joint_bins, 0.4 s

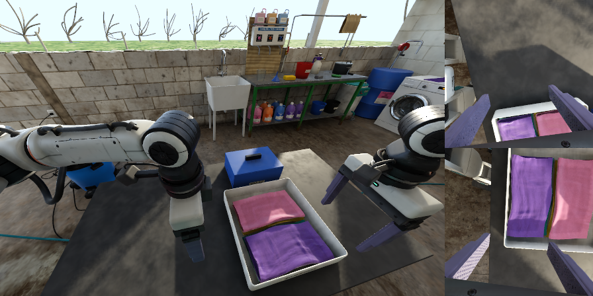R joints 84 74 -72 129 96 -100 -44, 339 -301 212, 0 1 -100, 99 16 0, 104. L joints 90 27 -80 122 95 -98 19, 323 63 210, 0 -1 -100, 98 21 0, 106. Torso joints 396. Base. Head 0 37. Camera 156 0 579, 80 0 -60, 0 -100 0

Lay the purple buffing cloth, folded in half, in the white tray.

131 159 137 129 138 122 122 225 130 182 143 151 142 117 95 228 128 128 128 128 128 128
